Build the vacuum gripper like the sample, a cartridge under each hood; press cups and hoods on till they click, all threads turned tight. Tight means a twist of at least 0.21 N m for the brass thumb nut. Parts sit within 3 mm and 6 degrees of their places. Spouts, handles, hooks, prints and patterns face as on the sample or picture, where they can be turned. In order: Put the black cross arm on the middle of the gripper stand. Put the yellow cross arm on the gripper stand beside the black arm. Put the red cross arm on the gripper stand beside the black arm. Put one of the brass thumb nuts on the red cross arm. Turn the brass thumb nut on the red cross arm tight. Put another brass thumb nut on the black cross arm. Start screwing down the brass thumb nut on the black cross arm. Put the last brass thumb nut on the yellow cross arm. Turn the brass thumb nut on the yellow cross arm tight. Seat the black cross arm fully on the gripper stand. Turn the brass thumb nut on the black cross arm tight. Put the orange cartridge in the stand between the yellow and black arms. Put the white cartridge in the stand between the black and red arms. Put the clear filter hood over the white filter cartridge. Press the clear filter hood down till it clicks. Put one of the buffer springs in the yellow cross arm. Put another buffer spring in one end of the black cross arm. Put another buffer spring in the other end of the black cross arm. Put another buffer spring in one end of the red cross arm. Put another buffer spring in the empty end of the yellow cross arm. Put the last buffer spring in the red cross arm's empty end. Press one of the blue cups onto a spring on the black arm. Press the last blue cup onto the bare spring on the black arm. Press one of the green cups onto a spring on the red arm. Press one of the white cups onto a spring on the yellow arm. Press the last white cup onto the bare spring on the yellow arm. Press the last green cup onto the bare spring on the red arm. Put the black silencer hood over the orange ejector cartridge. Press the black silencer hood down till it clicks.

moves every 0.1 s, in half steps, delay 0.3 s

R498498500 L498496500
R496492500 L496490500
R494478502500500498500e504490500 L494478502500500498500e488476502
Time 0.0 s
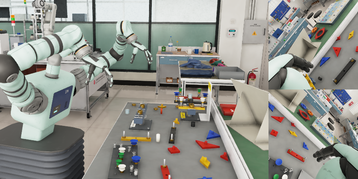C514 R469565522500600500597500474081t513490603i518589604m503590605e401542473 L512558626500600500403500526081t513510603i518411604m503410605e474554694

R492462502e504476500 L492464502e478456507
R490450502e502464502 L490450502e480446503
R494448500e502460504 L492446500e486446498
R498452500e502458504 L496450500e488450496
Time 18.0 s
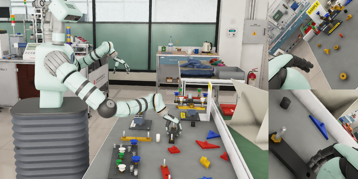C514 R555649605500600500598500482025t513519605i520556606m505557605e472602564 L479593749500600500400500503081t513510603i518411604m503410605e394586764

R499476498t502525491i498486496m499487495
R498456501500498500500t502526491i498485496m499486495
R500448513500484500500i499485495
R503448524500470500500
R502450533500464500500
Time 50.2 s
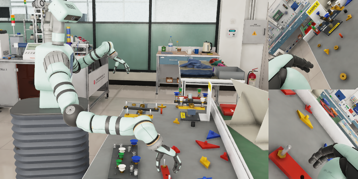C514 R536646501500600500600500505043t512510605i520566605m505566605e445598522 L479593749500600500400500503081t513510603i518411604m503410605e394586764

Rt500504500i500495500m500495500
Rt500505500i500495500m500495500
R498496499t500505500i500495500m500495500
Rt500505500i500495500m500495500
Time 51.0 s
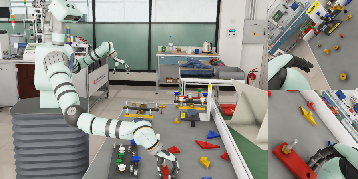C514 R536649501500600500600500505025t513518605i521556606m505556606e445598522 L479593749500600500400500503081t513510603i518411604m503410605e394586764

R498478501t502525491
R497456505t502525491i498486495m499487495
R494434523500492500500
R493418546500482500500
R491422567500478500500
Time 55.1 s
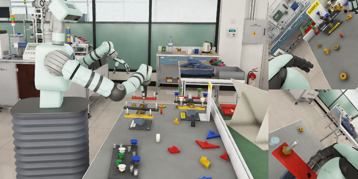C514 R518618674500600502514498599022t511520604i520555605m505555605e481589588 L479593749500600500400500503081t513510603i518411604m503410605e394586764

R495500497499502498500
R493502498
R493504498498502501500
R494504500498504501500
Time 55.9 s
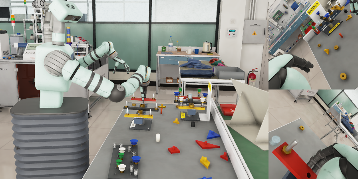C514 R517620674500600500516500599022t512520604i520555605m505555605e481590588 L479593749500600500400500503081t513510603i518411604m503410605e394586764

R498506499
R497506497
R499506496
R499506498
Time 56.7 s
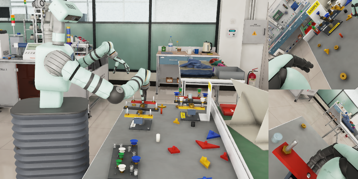C514 R517625674500600500516500599022t512520604i520555605m505555605e480593588 L479593749500600500400500503081t513510603i518411604m503410605e394586764

hold
hold
Rt502520494i499490497m500491496
Rt500507499i500497499m500497499
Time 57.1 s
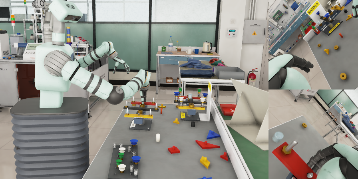C514 R517626674501600501516499599022t512520604i520555605m505555605e479593588 L479593749500600500400500503081t513510603i518411604m503410605e394586764

R499496496t500499500i500501500m500501500
Rt500499500i500502500
Rt500499500i500502500m500502500
R498494499t500498500i500502500m500502500
R498486499t500495500i500506500m500506500
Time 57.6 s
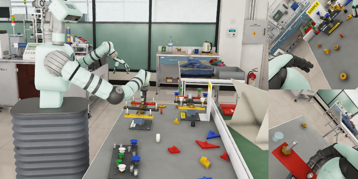C514 R517626674500600500516499599024t512518605i520555605m505555605e479593588 L479593749500600500400500503081t513510603i518411604m503410605e394586764

R498474499t501491499i500511500m500511500
R499460496t501488500i500515500m500515500
R499452496i500513500m500513500
R498458499
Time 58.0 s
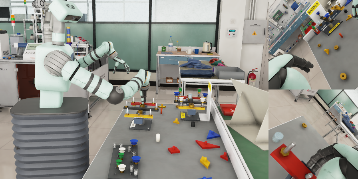C514 R517624674501600500516500599032t512515605i520560605m505560605e480592588 L479593749500600500400500503081t513510603i518411604m503410605e394586764

R498472499
R499484498
hold
hold
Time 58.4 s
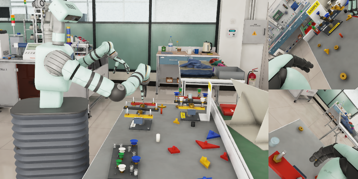C514 R517616674501600500516500599057t513505605i521574605m505574605e482588588 L479593749500600500400500503081t513510603i518411604m503410605e394586764

hold
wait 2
R496498495
hold
hold
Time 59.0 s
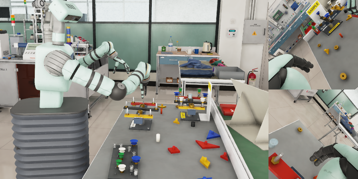C514 R517615674501600500516500599058t513504605i521574605m505575605e482588588 L479593749500600500400500503081t513510603i518411604m503410605e394586764

hold
B500502500
B502507500
R498496501 B504514500
B506522500
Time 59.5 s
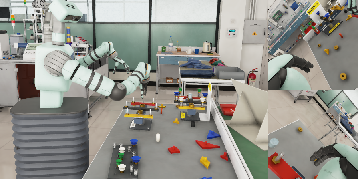C514 R517615674500600500516500599058t513504605i521574605m505575605e482588588 L479593749500600500400500503081t513510603i518411604m503410605e394586764

B508530500
B510537501
B511543501
B513549500
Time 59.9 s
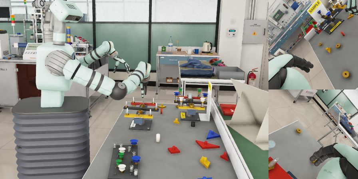C514 R518615681500600501516499599058t513504605i521574605m505575605e483588597 L480593756500600500400500503081t513510603i518411604m503410605e395586773

B515554500
B516558501
B516562501
B517565501
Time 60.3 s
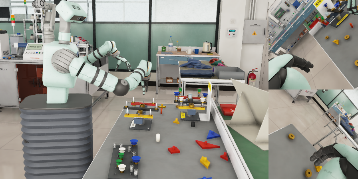C514 R520615702501600501516499599058t513504605i521574605m505575605e486588619 L482593777500600500400500503081t513510603i518411604m503410605e397586795

B518567501
B518567500
B517567500
B517566501
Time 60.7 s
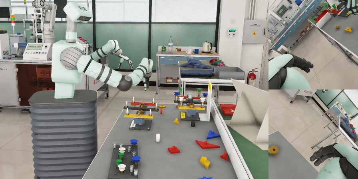C514 R524615731501600500516500599058t513504605i521574605m505575605e490588649 L485593807500600500400500503081t513510603i518411604m503410605e400586824

B517565501
B517562501
B516559500
B514555500
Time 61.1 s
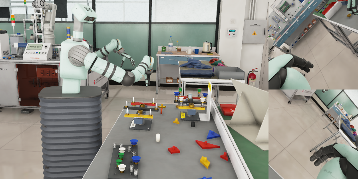C514 R527615762500600500516500599058t513504605i521574605m505575605e493588679 L488593837500600500400500503081t513510603i518411604m503410605e404586855

B513549501
B512544501
B510538500
B508531500
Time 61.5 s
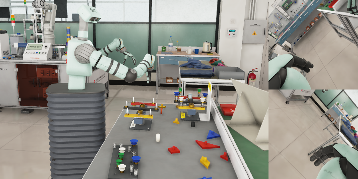C514 R530615789500600500516500599058t513504605i521574605m505575605e496588704 L492593864500600500400500503081t513510603i518411604m503410605e406586880

B506523500
B504516500
B502508500
hold
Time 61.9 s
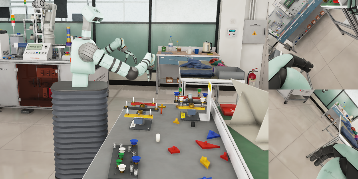C514 R532615805500600500515500599058t513504605i521574605m505575605e498588719 L493593880500600500400500503081t513510603i518411604m503410605e408586895

hold
hold
hold
hold
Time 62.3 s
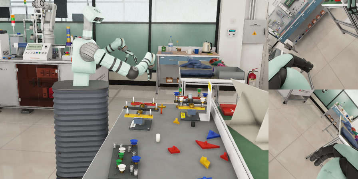C514 R532615808500600500515500599058t513504605i521574605m505575605e498588721 L493593883500600500400500503081t513510603i518411604m503410605e408586897

hold
hold
hold
R490492480
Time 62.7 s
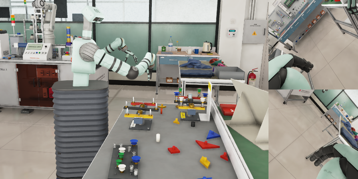C514 R532615808500600500515500599058t513504605i521574605m505575605e498588721 L493593883500600500400500503081t513510603i518411604m503410605e408586896

R481492464
R469502438
R461512416500498500500
R456520407
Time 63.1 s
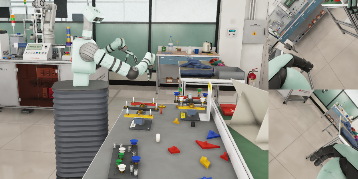C514 R531614805501600501515499599058t513504605i521574605m505575605e498589717 L493593883500600500400500503081t513510603i518411604m503410605e408586896

R453524405
R454528407499498502500
R457530409e455526417
R457532409499498502500e447526418
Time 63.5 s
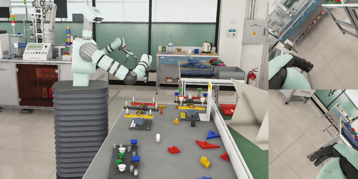C514 R523618788501600501515499599058t513504605i521574605m505575605e493596697 L493593883500600500400500503081t513510603i518411604m503410605e408586896

R457534409e441520419
R457536409
R457538410498498501500
R458540414
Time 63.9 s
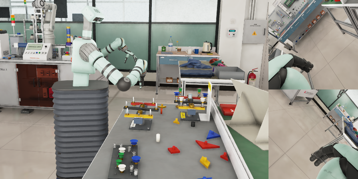C514 R513625768501600501514499599058t513504605i521574605m505575605e481602678 L493593883500600500400500503081t513510603i518411604m503410605e408586896

R463540423501498502500
R474534445
R485526469e466506483
R494512485498500501500e484506496
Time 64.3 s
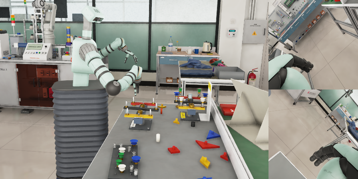C514 R504634749501600500513500599058t513504605i521574605m505575605e465603662 L493593883500600500400500503081t513510603i518411604m503410605e408586896

hold
R498498499
hold
R498500499t500502500i499497500m500497500
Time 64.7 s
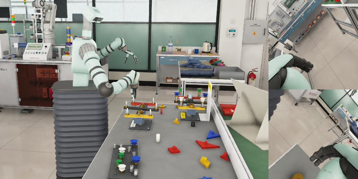C514 R501639743500600500512500599058t513504605i520574605m505575605e460604660 L493593883500600500400500503081t513510603i518411604m503410605e408586896

R502512499t500504500i499495500m500495500
R506524498t500504500
R504530499t500504500i500495500m500495500
R502532499t500504500i500495500m500495500
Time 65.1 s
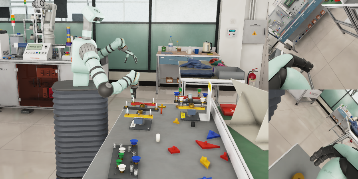C514 R501639743500600500512500599056t513505605i520573605m505573605e460604660 L493593883500600500400500503081t513510603i518411604m503410605e408586896

R499528498t500504500i500495500m500495500
R498520499t500504500i500495500m500495500
R498510499t500504500i500495500m500495500
Rt500504500i500495500m500495500
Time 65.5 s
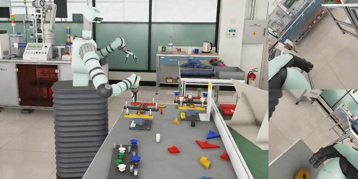C514 R502647743500600500512500599045t513509605i520567605m505567605e458607662 L493593883500600500400500503081t513510603i518411604m503410605e408586896

Rt500504500i500495500m500495500
Rt500504500i500495500m500495500
Rt500505500i500495500m500495500
Rt500505500i500495500m500495500
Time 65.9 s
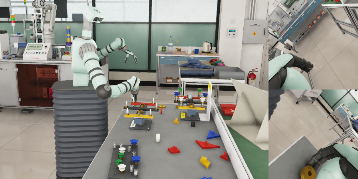C514 R502649743500600500512500599035t513514605i520561605m505561605e457608662 L493593883500600500400500503081t513510603i518411604m503410605e408586896

Rt500505500i500495500m500495500
Rt500501500i500497500m500499500
Rt500507499i500497499m500498499
R500494500t501514496i499495498m500495497
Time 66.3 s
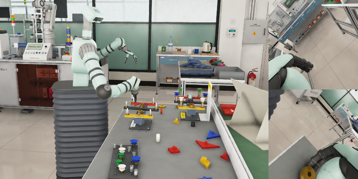C514 R502649743500600500512500599026t513518605i520556606m505556606e457608662 L493593883500600500400500503081t513510603i518411604m503410605e408586896

R500478500t501519495i499493498m500493497
R498458494500502500500t501517495i499493498m500493497
R503436474500512500500t501516496i499491498m500491497e503472474
R509422452500524500500i499490497
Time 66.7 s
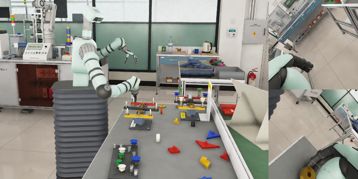C514 R502648743500600500512500599023t513520605i520555605m505555605e458607662 L493593883500600500400500503081t513510603i518411604m503410605e408586896

R513426432500530500500
R516436418500532500500
R517446409502532499500e459444445
R521452406502532499500e452446451
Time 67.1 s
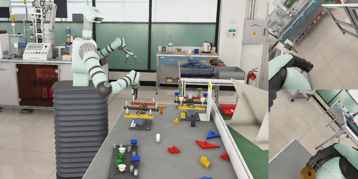C514 R504634736500600500524500597022t513520604i520555605m505555605e457597653 L493593883500600500400500503081t513510603i518411604m503410605e408586896

R520456405500532500500e452444458
R520460405499532498500e453446466
R519464403499532498500e452452472
R521468400500530500500e454460478
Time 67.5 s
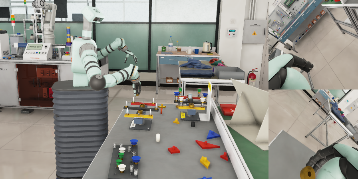C514 R508622716500600501547499588022t513520604i521554605m505555605e447585641 L493593883500600500400500503081t513510603i518411604m503410605e408586896

R522474398500532500500e458470485
R522480398498532501500e464480490
R521492400498530501500
R519504409499530498500
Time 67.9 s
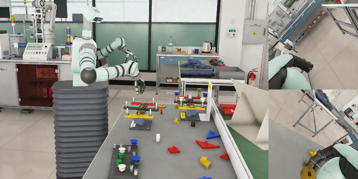C514 R513615694501600502567498574022t513520604i521554605m505555605e436576636 L493593883500600500400500503081t513510603i518411604m503410605e408586896

R511516438499522498500
R505522467498514501500t502517495m500492497
R500516487498508501500
hold
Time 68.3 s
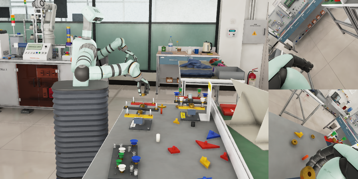C514 R518614676501600502580498559022t513520604i521554605m505555605e431575635 L493593883500600500400500503081t513510603i518411604m503410605e408586896

hold
hold
hold
R498498501
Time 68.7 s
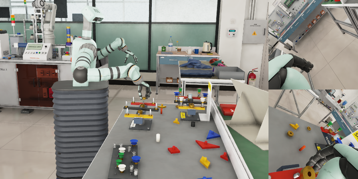C514 R518617672501600501584498554022t513520604i521555605m505555605e430577636 L493593883500600500400500503081t513510603i518411604m503410605e408586896

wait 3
R497488505
R496482507501500502500
R496494507
R496510509502500501500
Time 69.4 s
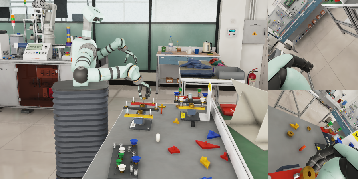C514 R518617672501600501584499554022t513520604i521555605m505555605e430576636 L493593883500600500400500503081t513510603i518411604m503410605e408586896

hold
R496500501
hold
hold
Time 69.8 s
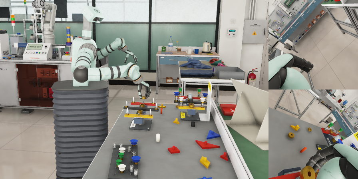C514 R518618674500600502584499554022t513520604i521555605m505555605e431576636 L493593883500600500400500503081t513510603i518411604m503410605e408586896

R498498501t503517495i498491497
R498502501
R500504500
R499504498
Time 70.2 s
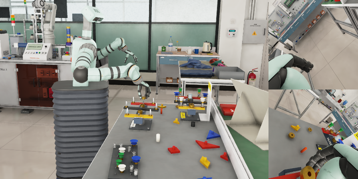C514 R518618674500600502584499554022t514520604i521555605m505555605e430576636 L493593883500600500400500503081t513510603i518411604m503410605e408586896

R498506499
R496506499
R498506501
R498508501
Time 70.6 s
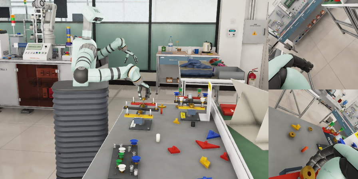C514 R518620673500600502584499554022t515520604i520555605m505555605e430578636 L493593883500600500400500503081t513510603i518411604m503410605e408586896

R498508501t500517496
R498506501
R498506501
R498506501
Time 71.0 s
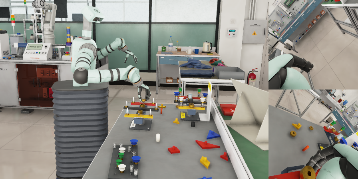C514 R518622673500600502584499554022t515520604i520555605m505555605e430578636 L493593883500600500400500503081t513510603i518411604m503410605e408586896

R498504501
R498504501
R498496501
hold
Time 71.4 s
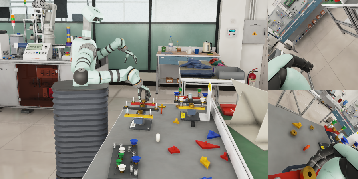C514 R518623674500600502584499554022t514519605i520554605m505554605e430580637 L493593883500600500400500503081t513510603i518411604m503410605e408586896

hold
R498498501
hold
hold
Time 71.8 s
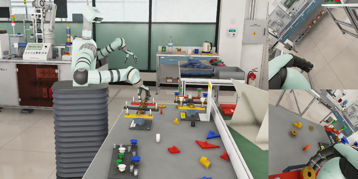C514 R518623673500600502584499554022t514519605i520554605m505554605e430579637 L493593883500600500400500503081t513510603i518411604m503410605e408586896

Rt501509498i499496499m500497499
Rt501500500i500499500m500499500
Rt500499500i500501500m500501500
Rt500499500i500502500m500502500
Rt500498500i500503500m500503500
Rt500498500i500503500m500503500
Rt499494500i500507500m500508500
Rt499496500i500507500
Rt499499500
hold
Rm500501500
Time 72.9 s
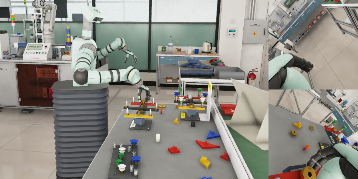C514 R518623674500600502584499554034t514514605i520560605m505561605e430579637 L493593883500600500400500503081t513510603i518411604m503410605e408586896

Ri500501500
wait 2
R498498509
R500498527498500499500
R506496534496500499500
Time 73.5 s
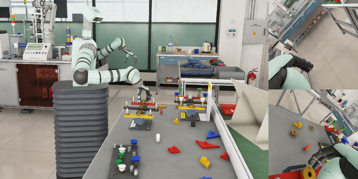C514 R518623674500600502584499554038t513514605i520565605m505564605e430579637 L493593883500600500400500503081t513510603i518411604m503410605e408586896

R517496528
R524496518t500503499
R526496505t498505499
R526498495t497506499
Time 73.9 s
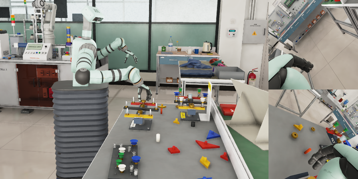C514 R520623679500600500584500554042t514510605i520565605m505564605e434579637 L493593883500600500400500503081t513510603i518411604m503410605e408586896

R522498489t494507499
R517498480t490506499
R511500474t489503500
R500500471t489498500
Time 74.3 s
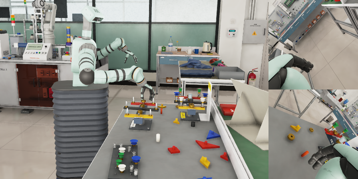C514 R525623680500600500585500553037t520515604i520565605m505564605e439580638 L493593883500600500400500503081t513510603i518411604m503410605e408586896

R490500472t491494501
R481500478t494491501
R476500488t498490501
R475498499t501491501
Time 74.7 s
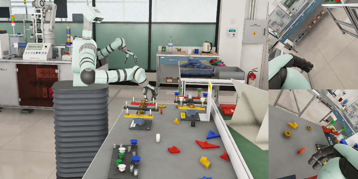C514 R526623676500600500585500553029t510523603i520565605m505564605e439579638 L494593883500600500400500503081t513510603i518411604m503410605e408586896

R477498507t504492501
R482498516t507494501
R486498523t510497501
R495496524t512501501
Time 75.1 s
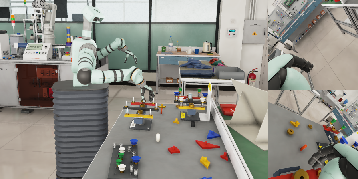C514 R522623674500600500584500554038t503514604i520565605m505564605e435579637 L493593882500600500400500503081t513510603i518411604m503410605e408586896

R505496524t512506501
R514496521t509510500
R520498513t505513500
R523498501t501514500e521510506
